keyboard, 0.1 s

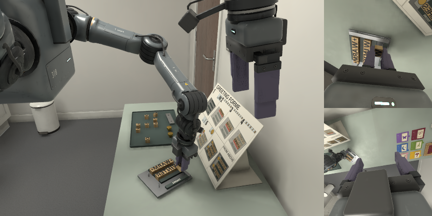R 143 165 365, 15 99 0, 5 -1 -100, 94. L 63 629 747, -8 99 12, 58 14 -80, 21. Base. Camera 697, -1 45 89, 100 2 0

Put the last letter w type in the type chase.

L> f1 x9
